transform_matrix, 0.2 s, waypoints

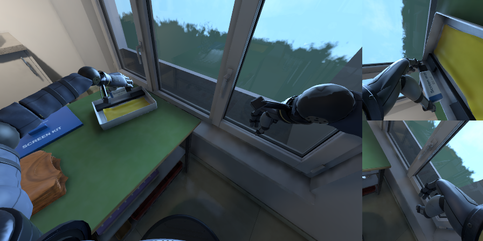R 460 -211 152, 0 0 -100, 100 0 0, 22, tips 15 28 124, 23 66 125, 6 66 126, -10 40 66, -22 39 59. L 705 437 97, 47 46 -75, -68 73 2, 96, tips 15 20 119, 21 -112 121, 5 -111 123, -12 -106 122, -28 -104 102. Base. Camera 130 11 501, 68 10 -72, 14 -99 0
right matrix: 0.003 1.000 0.000 0.460 1.000 -0.003 0.002 -0.211 0.002 0.000 -1.000 0.152; gripper: 0.022; thumb: 0.015 0.028 0.124; index: 0.023 0.066 0.125; middle: 0.006 0.066 0.126; ring: -0.010 0.040 0.066; little: -0.022 0.039 0.059
left matrix: -0.558 -0.682 0.473 0.705 -0.501 0.731 0.463 0.437 -0.661 0.021 -0.750 0.097; gripper: 0.096; thumb: 0.015 0.020 0.119; index: 0.021 -0.112 0.121; middle: 0.005 -0.111 0.123; ring: -0.012 -0.106 0.122; little: -0.028 -0.104 0.102
base: 0.000 0.000 0.000

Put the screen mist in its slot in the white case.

right matrix: 0.000 1.000 0.001 0.460 1.000 0.000 0.005 -0.211 0.005 0.001 -1.000 0.152; gripper: 0.023; thumb: 0.015 0.027 0.125; index: 0.024 0.066 0.125; little: -0.021 0.039 0.059
left matrix: -0.624 -0.680 0.386 0.686 -0.564 0.733 0.381 0.402 -0.542 0.020 -0.840 0.097; thumb: 0.013 0.005 0.122; index: 0.020 -0.086 0.127; middle: 0.005 -0.099 0.125; little: -0.028 -0.104 0.103
